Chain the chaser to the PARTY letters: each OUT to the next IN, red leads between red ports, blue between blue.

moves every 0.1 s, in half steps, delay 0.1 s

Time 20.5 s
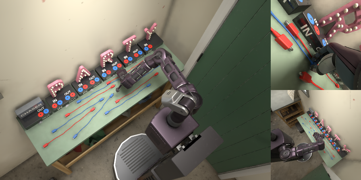C565 R519856435525594525445493583008t513529604i520548605m505550605r492534551l482533546e569771423

R501488498499502502500i499494498r500500498l500500498
R506472500498504506500r500500498
R513458504494512511500t501516494i499493497r500501498l500501498
R525456513490520518500m500491496
R532460517488526523500
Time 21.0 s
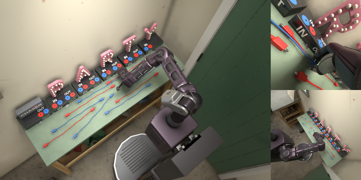C565 R521850435522595521450493586008t513529604i520548605m505551605r492534548l482534543e574767426

R536468518489528528500t502517494r500501499l500501499
R535476516491530528500
R535482516491530528500i498493497
R535484516493530527500t501518493i498492497m499490496r499501499e561500507
R535486516495528528500e559500505
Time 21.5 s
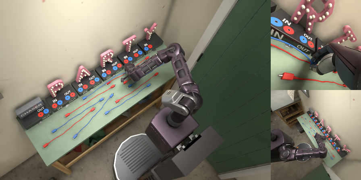C565 R529844439502600509474492596007t513529604i520548605m506550605r492535547l482535542e591766429

R535488514497528528500e558504502
R537490514497528528500e559506500
R537490516499528529500e558508498
R539490517501530530500e556510495
R538492519503530530500e557512493
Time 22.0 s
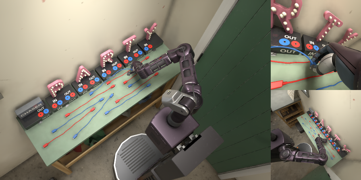C565 R537841444480598509499491600007t513529604i520548605m506550605r491536547l482535542e604767429

R541492518503528528500e551512492
R540492519505528529500
R542492520507528530500
R543494523510528528500
R544494525512528529500
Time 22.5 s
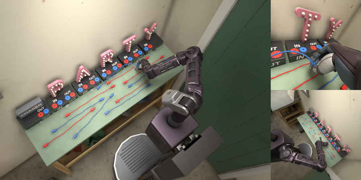C565 R546839449460589520526491596007t513529604i520548605m506550605r491536547l482535542e617770426

R544496527512528529500
R547496530514528528500e547524480
R548496533515526526500e548530476
R553498536517526526500e547532473
R555500539519526525500e543534472
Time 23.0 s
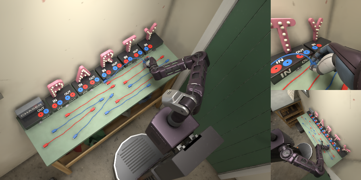C565 R557838458447575539549490586007t513529604i520548605m506550605r491536547l482535542e628776421

R553500543521526526500e543548464
R548498545522526524500e543566453
R547498549524526525500e539578445
R532496555526522523500e519580449
R504494564527514521500e489576463
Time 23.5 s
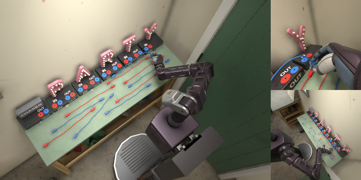C565 R569837470444555562569488572007t513529604i520548605m506550606r491536547l482535542e636791411

R477496570524510516500e460576474
R457504568519508513500e436576483
R453510558513508511500e427570486
R457512547510508508500e430556490
R469508532506506506500e446536493
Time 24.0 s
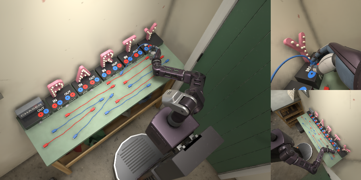C565 R564837486444537575576486564007t513529604i520548605m506550606r491536547l482535542e623808406

hold
hold
R499498497502500501500
hold
hold
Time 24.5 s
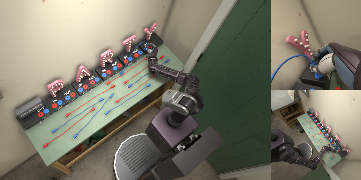C565 R561838490445534577578486562007t513529604i520548605m506550606r491536547l482535542e620810406

hold
hold
hold
R501502498493500502500
R503506499488500504500e504504495
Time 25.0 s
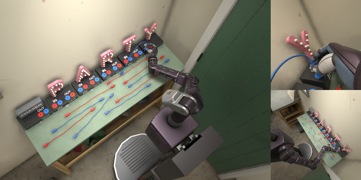C565 R561838490445534576577486562007t513529604i520548605m506550606r491536547l482535542e620810406

R503508499490500505500
R499510496e497514489
R499510497e493514489
R497512497e491516489
R498512499e491514489
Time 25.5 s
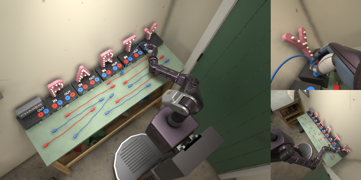C565 R561841490444536575578492562007t513529604i520548605m506551606r491536547l482535542e619813404

R499510497e493512489
hold
hold
hold
R497510501496494499500
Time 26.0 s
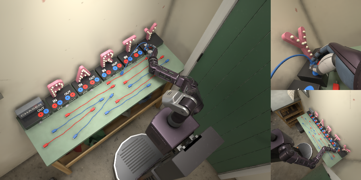C565 R562841489444536575578491562007t513530604i520548605m506551606r491536547l482535542e618814402

R497512501496488499500e510500495
R499516502496484499500e513502492
R498518499496482499500e514504490
R497522501496480499500e513504492
R497524501498482499500e509504492
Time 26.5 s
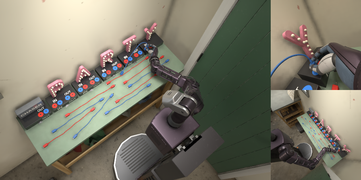C565 R562842490437537568571492570007t514530604i520548605m506551606r491536547l482535542e621814401

R496524499
hold
R494516498496498499500
hold
hold
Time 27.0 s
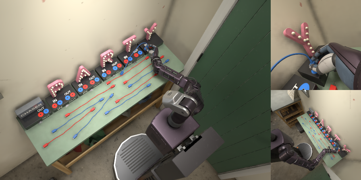C565 R562843490433537564566492574007t515531604i521549605m507551606r491536547l482535542e622814401

hold
R496506499498500499500t500509497i499495499m499494498
R496498499500500500500t501500500i500499500m500499500e501506492
R498498499t500498500i500502500m500502500e497510489
R499498496t500496500i500504500m500504500e498512487
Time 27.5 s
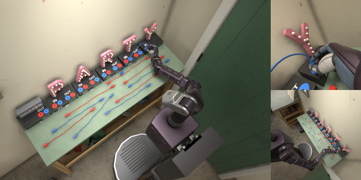C565 R562843490433537564566492575010t515528604i521550605m507552606r491536547l482535542e623815399

R509490480499498497500t499495500i500507500m500506500r500500501l500500501e518508478
R522482459497494497500t499495500i499506500m499504499r500498505l501498504e542506468
R524474439494484492500t499497500i499503500m499501499r500499504l500499503e568490467
R516474425490476486500t499498500r501498504l501499505
R502478423487470483500t499499500r500500504l500499503
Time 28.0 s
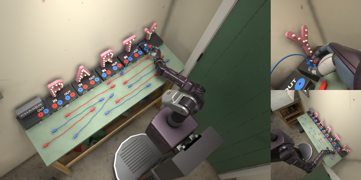C565 R566839479429543556559492581021t514523604i520556605m506557605r491534551l482534546e634814394

R490484427485468480500r500500504l501499503
R480490432486466479500
R476492437486466479500l500500502
R473492441488466479500l500500501
R472492444490466478500
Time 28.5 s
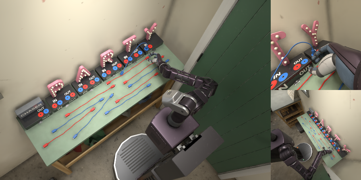C565 R562837462426561530534494594022t513522604i520556605m506557605r491534555l482533550e645800398

R467494447493466477500
R464496450493466477500
R460496455493466477500
R459496457495468475500
R456498460497466476500e480482529
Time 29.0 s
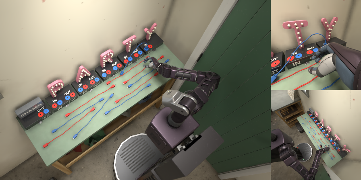C565 R553837450435575507506495600022t513522604i520556605m506557605r491534555l482533550e644793404

R453500464497466476500
R449500469499466477500
R447500470502468475500
R442500472504468476500
R440502476504468476500
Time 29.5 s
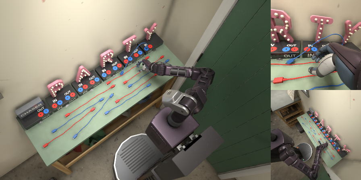C565 R542837442452587492477497597022t513522604i520556605m506557605r491534555l482533550e635794410

R437504479504466476500
R439506480506466477500
R441506481507466479500
R444508479509466480500
R449516481511466478500
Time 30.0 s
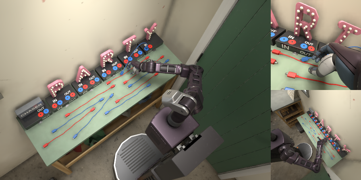C565 R528839437473595485450499587022t513522604i520556605m506557605r491534555l482533550e620797416

R457522484511470480500
R474516489508480488500
R489506494504492495500
hold
hold
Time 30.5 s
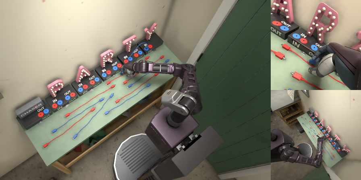C565 R523842435484598487438500579022t513522604i520556605m506557605r491534555l482533550e612798417

R505506478511500493500
R507514460520500483500e489510496
R507526452525500481500
R507534460522502484500
R505546472514500490500
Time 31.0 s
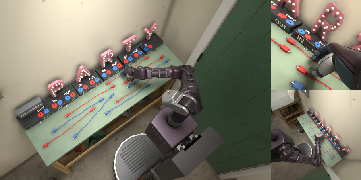C565 R525847428494600501438495578022t513522604i520556605m506557605r491534555l482533550e610802416

R502548488
R499542497
R501530498
R501516498
hold
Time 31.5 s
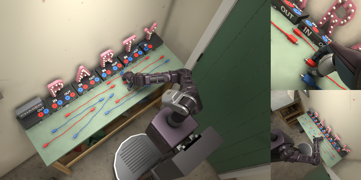C565 R525856427496600504438495578022t513522604i520556605m506557605r491534555l482533550e609806413

hold
Rt499505500i500495500m500495500
hold
Ri500494500m500495500
Rt500504500i500494500m500495500
R499500497t501500500i500494500m500495500
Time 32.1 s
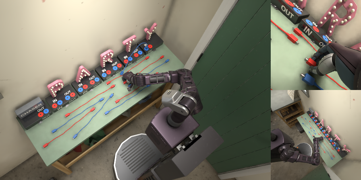C565 R525856427496600504438495578012t512526604i520551606m506552605r491534555l482533550e609806413

Rt500501499i499498499m500499499
Rt501507498i499497498m499498498l500500499
Rt501513496i499497498m499497498r500500497l500500498
Rt502514496i499495498m500496498l501500498
Ri499494498l501501498
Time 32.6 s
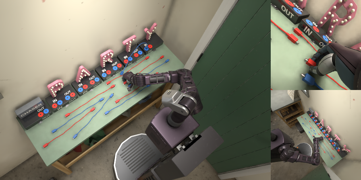C565 R525856427496600504438495578010t512528604i520550605m505550605r492534554l482533549e609806413

Rt501511497m500495498r500500498l501501498
Rr500500498
Rr500500498l500500498
hold
R499496497r500500498l500500498
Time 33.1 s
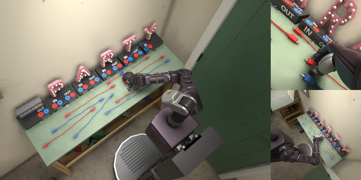C565 R525856427496600504438495578009t512528604i520549605m505550605r492534550l482534545e609806413

R497482497
R492470493
R480476485t502511497r500501498l500501499
R470494475
R475514479
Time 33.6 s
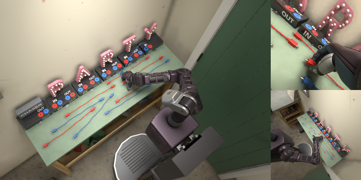C565 R522852425496600504438495578009t512528604i520549605m505550605r492535548l482534544e606806413

R487526487
R497520495
R499508497
hold
hold
hold
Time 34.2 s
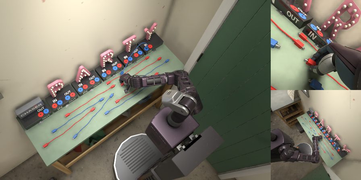C565 R520856423496600504438495578009t512528604i520549605m505550605r492535547l482535543e604808412

Rt501506498i499497499m500497499
Rt500501500i500499500m500499500
Rt500498500i500502500m500502500
Rt500496500i500504500m500504500
Rt500496500i500505500m500505500
Ri500504500m500503500r500500501l500500501
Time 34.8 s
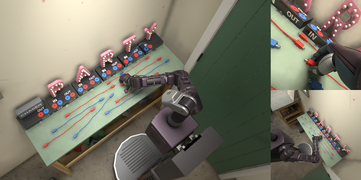C565 R520856423496600504438495578016t512525604i520552605m505553605r492535547l482535543e604808412

Rt501498500i500503500m500502500r500499503
Rl500499504
Rr500499505l500499503
Rr500500504l500500503
R499490497r500500503l500500501
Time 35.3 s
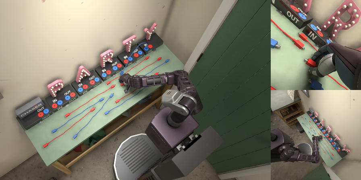C565 R520856423496600504438495578021t513522604i520556605m505556605r492534552l482534547e604808412

R499474497r500500502l501499503e500486513
R501456498r500500502
R501442498
R500446500
hold
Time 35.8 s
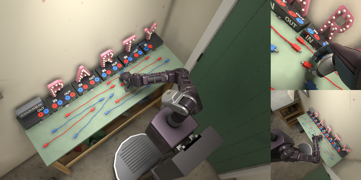C565 R521847423496600504438495578021t513522604i520556605m505556605r492534555l482533550e604804415

R499490497
hold
hold
R500496519491500508500t500494500i499506500m500506500
R501494540481500513500t500482500i499518500m500518500
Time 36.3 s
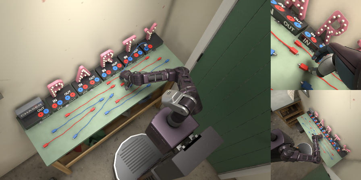C565 R520845424495600502438495578024t513521604i520558605m505557605r492534556l482533550e605803415

R505490554475500517500t500472500i500528500m500528500
R504490552477500518500t500474499i500525499m500526500
R502492532485502514500
R500496513t500493498i500506498
hold
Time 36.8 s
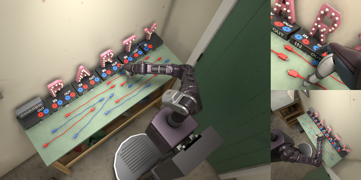C565 R521843434484598487439500579081t512491604i520588605m506589606r492534556l482533550e611799417

Ri500501500
hold
hold
hold
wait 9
R501522498500498500500
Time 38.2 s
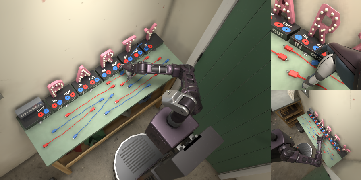C565 R521843433484598487439500579081t512489603i520589604m506589606r492534556l482533550e611799417

R501544498
R501554496
R501546498
R501536498
R498526499m500501500
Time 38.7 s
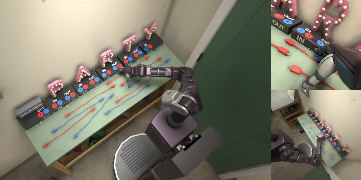C565 R521853433484598487438500578081t512489603i520589604m506589606r492534556l482533550e610804414

R499516497
hold
Rm499502499
hold
hold
